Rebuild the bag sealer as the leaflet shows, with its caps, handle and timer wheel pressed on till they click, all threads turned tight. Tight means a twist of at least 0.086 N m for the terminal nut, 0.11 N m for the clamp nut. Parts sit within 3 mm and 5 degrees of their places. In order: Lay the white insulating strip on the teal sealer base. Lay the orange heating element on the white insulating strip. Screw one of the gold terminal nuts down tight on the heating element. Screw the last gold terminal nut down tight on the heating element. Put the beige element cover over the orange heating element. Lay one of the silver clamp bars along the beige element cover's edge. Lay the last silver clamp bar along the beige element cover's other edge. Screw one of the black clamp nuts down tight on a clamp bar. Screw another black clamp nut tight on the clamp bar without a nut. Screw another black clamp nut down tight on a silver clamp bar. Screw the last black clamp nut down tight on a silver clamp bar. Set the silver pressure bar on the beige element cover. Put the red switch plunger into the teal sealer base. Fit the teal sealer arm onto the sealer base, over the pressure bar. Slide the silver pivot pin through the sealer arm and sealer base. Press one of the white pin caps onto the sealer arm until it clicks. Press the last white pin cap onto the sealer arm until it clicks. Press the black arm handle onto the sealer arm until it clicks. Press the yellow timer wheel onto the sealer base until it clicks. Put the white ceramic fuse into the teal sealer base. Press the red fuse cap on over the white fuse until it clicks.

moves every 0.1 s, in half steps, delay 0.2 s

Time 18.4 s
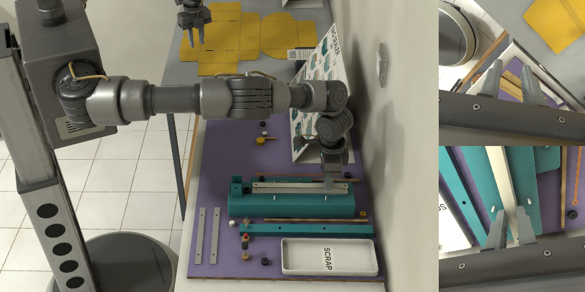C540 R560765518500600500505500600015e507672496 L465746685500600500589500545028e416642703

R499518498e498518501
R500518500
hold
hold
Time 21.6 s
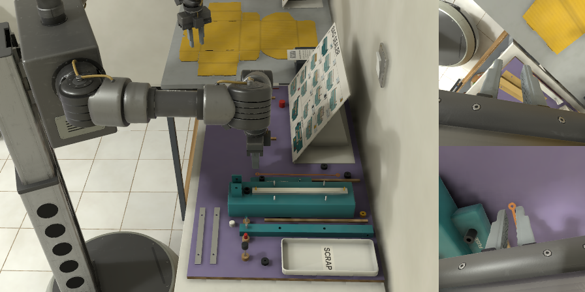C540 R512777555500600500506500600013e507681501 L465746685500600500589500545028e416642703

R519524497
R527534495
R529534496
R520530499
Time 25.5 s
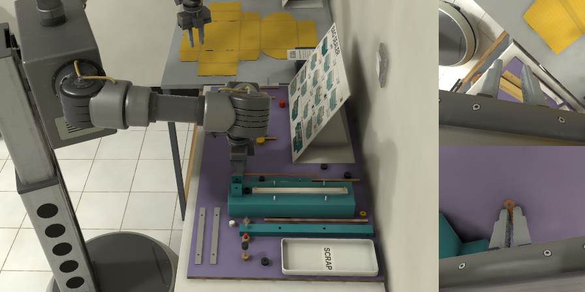C540 R500787555500600500507500600007e507688503 L465746685500600500589500545028e416642703

R479504503
R482504500
R480504501
R482504500
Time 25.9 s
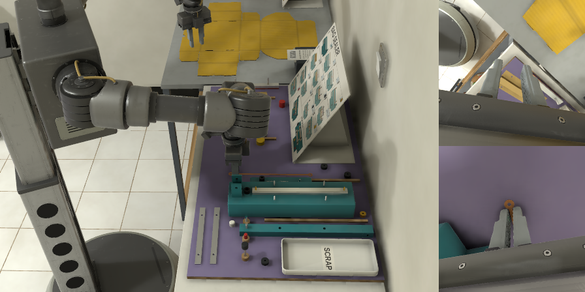C540 R496787556500600500507500600007e507689503 L465746685500600500589500545028e416642703

R482504500
R484504500
hold
R496504501
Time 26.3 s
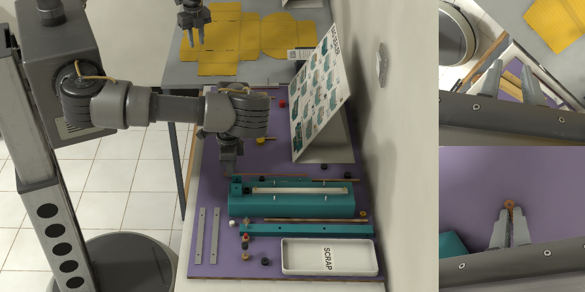C540 R492787556500600500507500600007e507689504 L465746685500600500589500545028e416642703

hold
hold
R493504501
R486504502
R480504501
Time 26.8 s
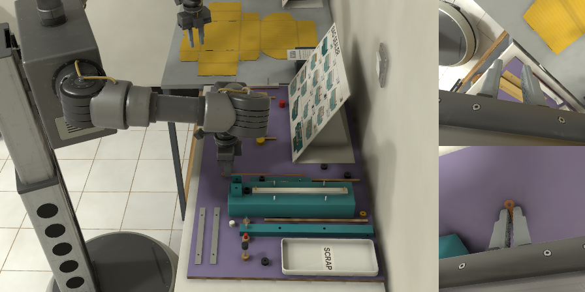C540 R491787556500600500507500600007e507690504 L465746685500600500589500545028e416642703

R480504501
R481504503
R483504502
R482504500
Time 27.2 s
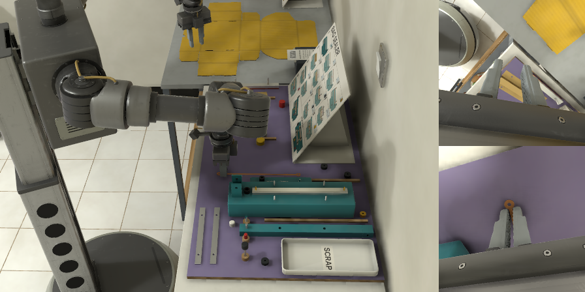C540 R487787556500600500507500600007e507690505 L464746685500600500589500545028e416642703

R482504500
R482504500
R479504500
R483504502
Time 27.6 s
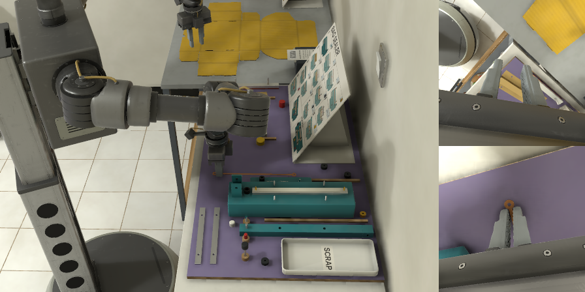C540 R484787556500600500507500600007e507691507 L465746685500600500589500545028e416642703

R483504502
R480504501
R481504503
R480504501
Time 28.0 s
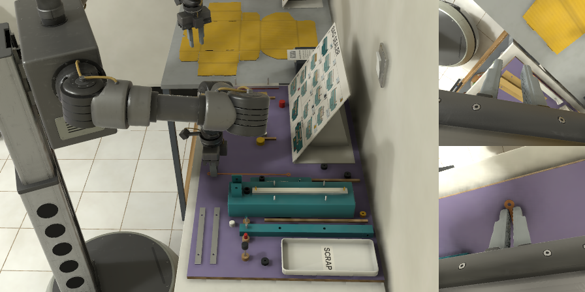C540 R480787557500600500507500600007e506692508 L465746685500600500589500545028e416642703

R482504500
R483504502
R480504501
R480504501
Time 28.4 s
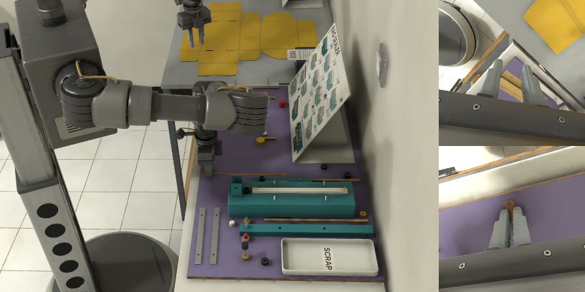C540 R476786557500600500507500600007e506693510 L465746685500600500589500545028e416642703

R482504500
R483504502e499500514
R483504502
R483504502
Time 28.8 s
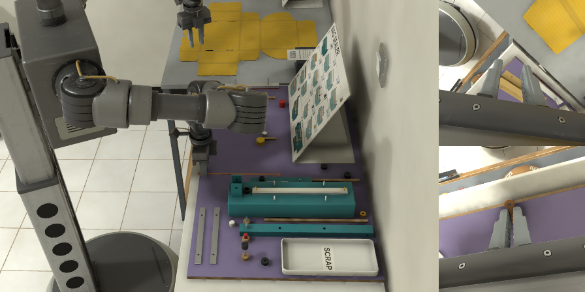C540 R472787557500600500507500600007e506694513 L464746685500600500589500545028e416642703

R482504500e500492518
R482504500e500486524
R482504500e500490521
R482504500
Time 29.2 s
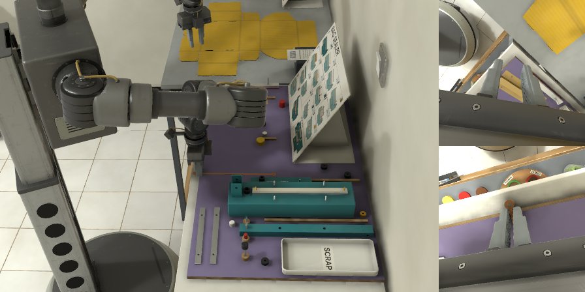C540 R469787558500600500507500600007e506693516 L464746685500600500589500545028e416642703

R483504502
R484502500
R487498500
hold
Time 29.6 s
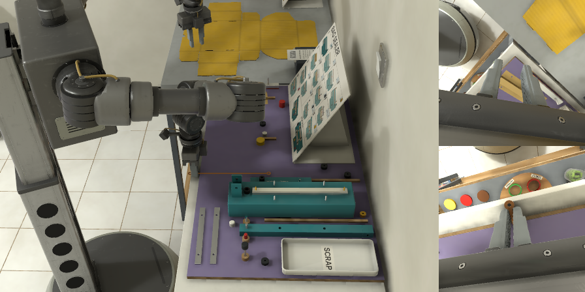C540 R465787558500600500507500600007e505692521 L465746685500600500589500545028e416642703

hold
hold
R503502500
R503504500500498500500
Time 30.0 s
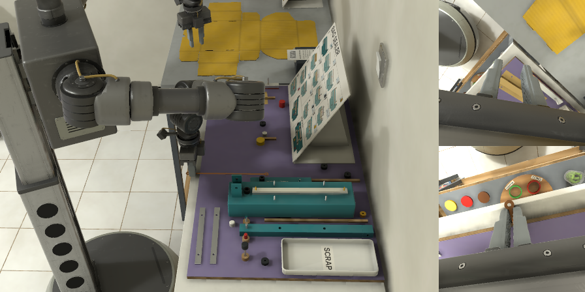C540 R464787558500600500507500600007e505692522 L465746685500600500589500545028e416642703

hold
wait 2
R500500500500500500497
hold
hold
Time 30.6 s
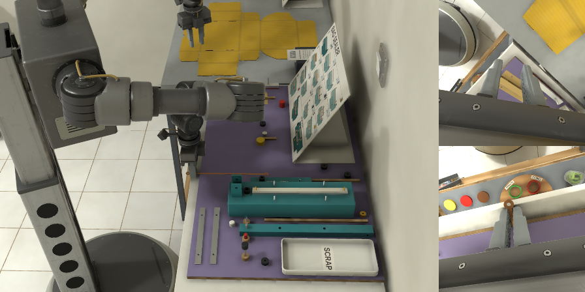C540 R464787558500600500506500600007e505693522 L465746685500600500589500545028e416642703

hold
hold
hold
R500500500500500500507
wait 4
R499484498
R505468496
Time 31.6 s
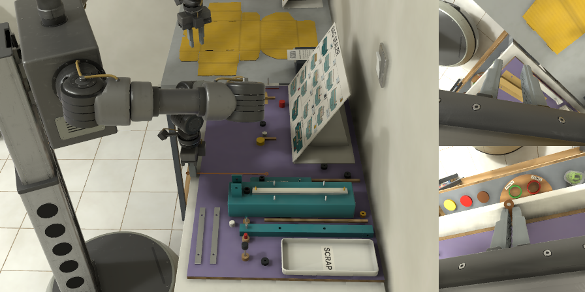C540 R464788558500600500506500600004e505693521 L465746685500600500589500545028e416642703

R528454484
R556450467
R584450451
R598456442
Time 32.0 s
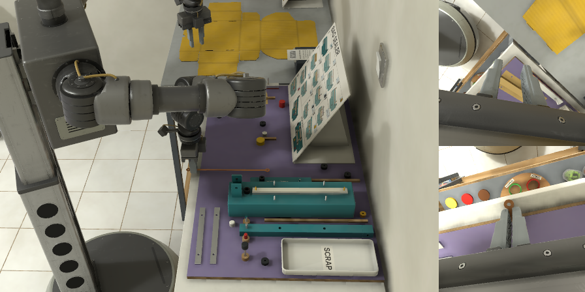C540 R466782557500600500506500600004e506688519 L465746685500600500589500545028e416642703

R604460439e495446388
R602460441500498500500
R603460442
R601460442
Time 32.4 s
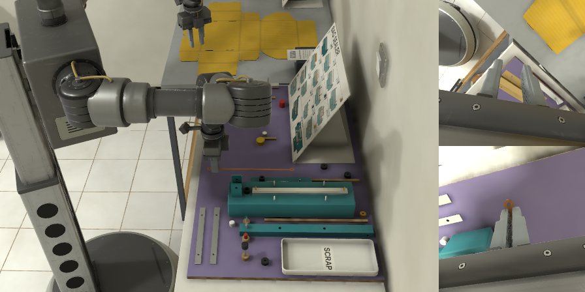C540 R485773546500600500506500600004e507676496 L465746685500600500589500545028e416642703

R598462442499500498500
R589466447
R567474461
R543482476
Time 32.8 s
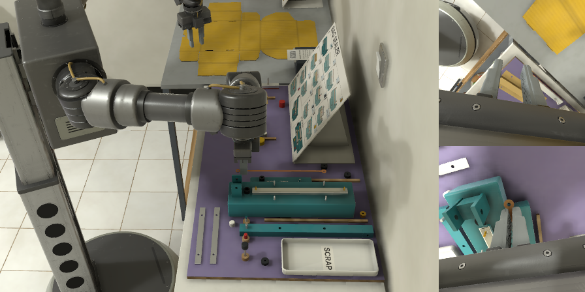C540 R506764534499600500505500600004e503669479 L465746685500600500589500545028e416642703

R521492490
hold
R500500500
hold
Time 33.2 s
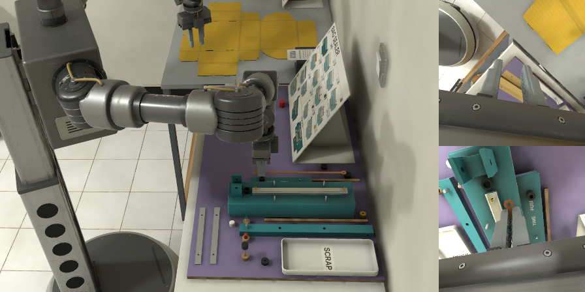C540 R516760528500600500505500600004e502667474 L465746685500600500589500545028e416642703

hold
R498504489
R498510476
R497516463
R497516463e489504472
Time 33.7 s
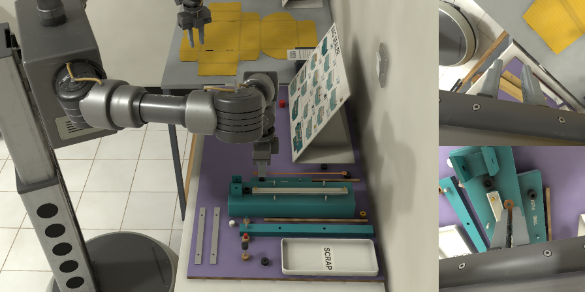C540 R516761526500600500505500600004e501667474 L465746685500600500589500545028e416642703

R498514476
R499512490
R500512500
R501512502
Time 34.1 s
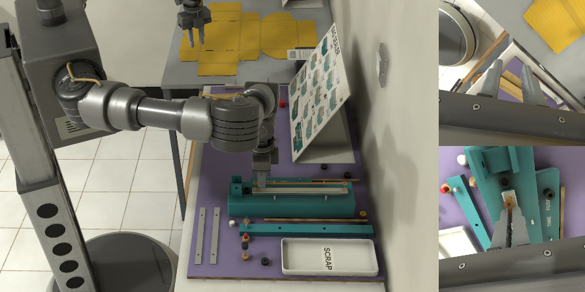C540 R515764520500600500505500600004e500668469 L465746685500600500589500545028e416642703

R500512500
R499514498
R500514500
R500514500
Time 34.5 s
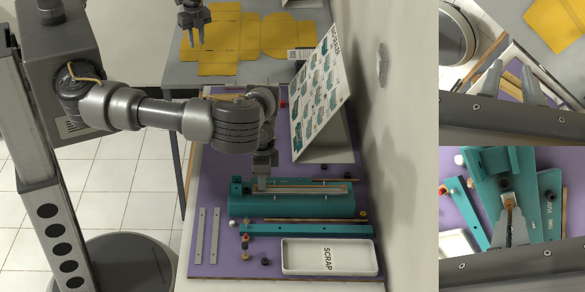C540 R515767520500600500505500600004e500670469 L465746685500600500589500545028e416642703

hold
hold
hold
R500500500500500500510
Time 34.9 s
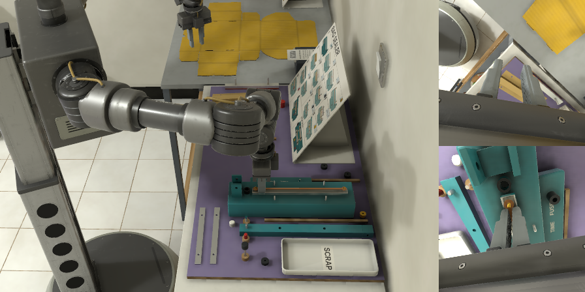C540 R515769520500600500505500600004e500671469 L465746685500600500589500545028e416642703

hold
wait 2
R498496501
R500482500
R504468499500506500507
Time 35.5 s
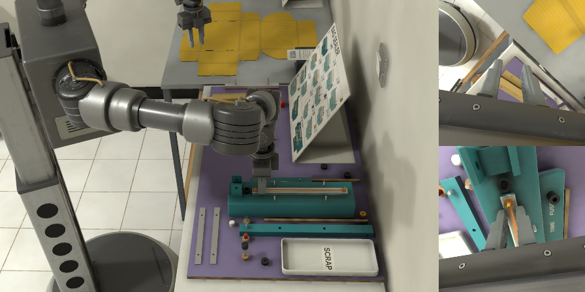C540 R515769520500600500505500600014e500671469 L465746685500600500589500545028e416642703

R523460493501536502500
R548464488501568502500
R565476483501592504500e500494500
R572488483503604503500e502502506
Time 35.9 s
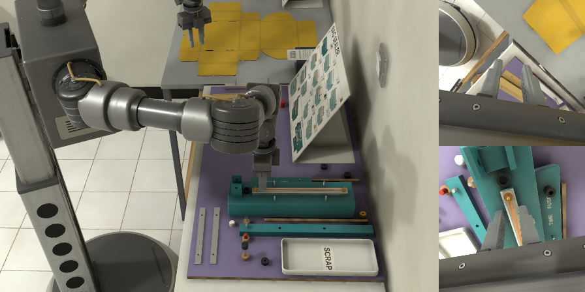C540 R517764520500600500515500599021e499669468 L465746685500600500589500545028e416642703

R575494483503608503500e505504512
R575496483501608502500
R575494483501606502500
R575496483503606500500e510506523
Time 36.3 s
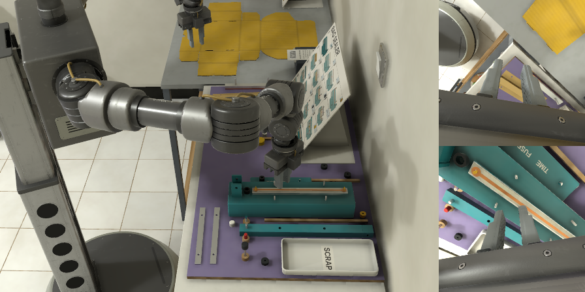C540 R531760516498600503575500566021e500669469 L465746685500600500589500545028e416642703

R576496481504606499500e509498526
R578494483504606499500
R578494483503606497500
R576494481502608499500
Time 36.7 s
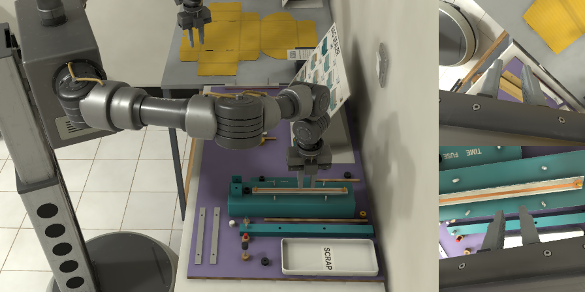C540 R547759513500600505600500495021e502670474 L465746685500600500589500545028e416642703

R575496480502608499500
R575496483502604496500
R568496484502592496500
R556498486500580497500e513514595
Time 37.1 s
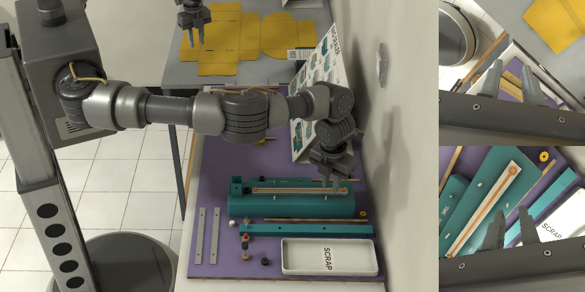C540 R563758509505600506569501427021e505674483 L465746685500600500589500545028e416642703

R548500485499572498500e509522611
R543496489497558497500e503532601
R536494493499542496500
R522494494497522497500
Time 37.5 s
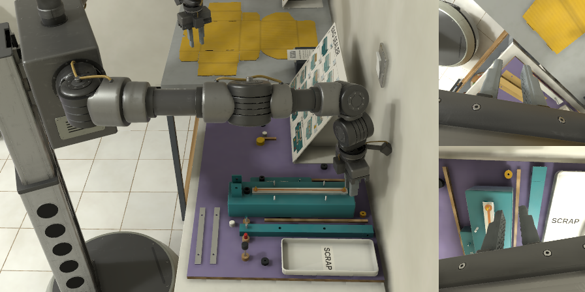C540 R575758505508600502514501401021e508678502 L465746685500600500589500545028e416642703

R507500496499508498500
hold
hold
R501502502
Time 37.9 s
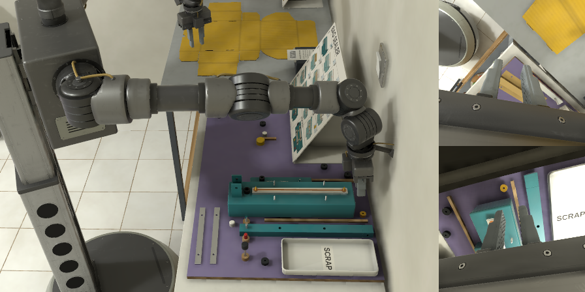C540 R580757505510599499495500400021e507682510 L465746685500600500589500545028e416642703

R502518506499500493500e501500486
R505538509498500486500e501496452
R512556514499500480500
R517562517500500476500
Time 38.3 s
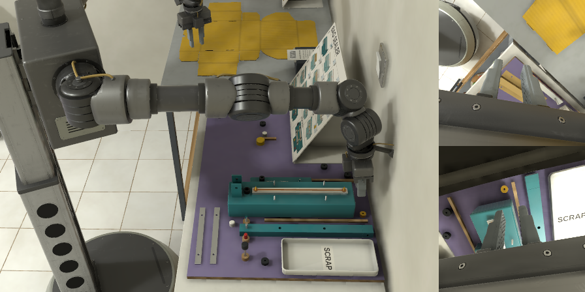C540 R580758505512599499495500400021e508682510 L465746685500600500589500545028e416642703

R519560516500500479500
R518552508500500487500
R515552505
R514552501
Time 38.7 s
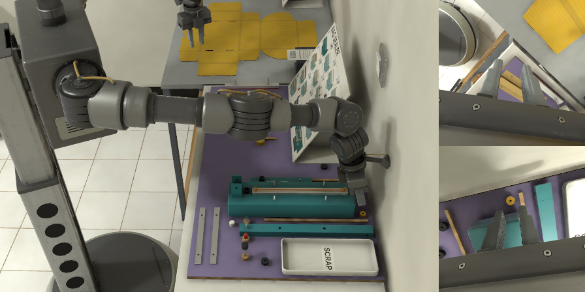C540 R583771508526596498494500400021e507686497 L465746685500600500589500545028e416642703

R513544500
R513530500
R510518502
R504512499
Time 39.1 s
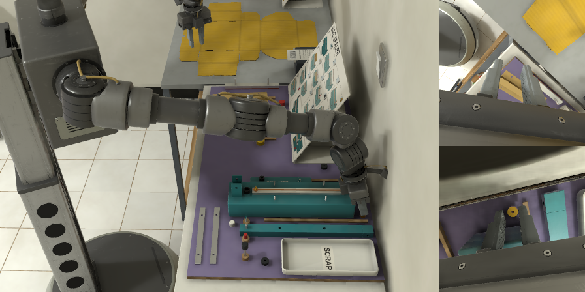C540 R585781508528596498495500400021e506697509 L465746685500600500589500545028e416642703

R503506500
hold
R500500503
R500500506e502494496
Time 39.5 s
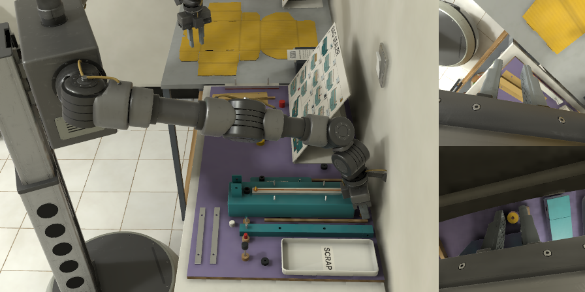C540 R587784508528596498495500400021e504701512 L465746685500600500589500545028e416642703

R501502507e502492493
R500502506
R498504504
R498506501
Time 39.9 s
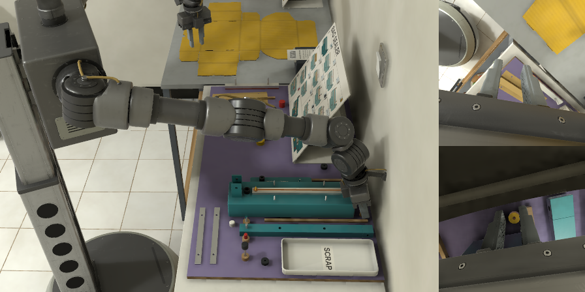C540 R587784509528596498495500400022e505700512 L465746685500600500589500545028e416642703

R497506500
hold
hold
hold
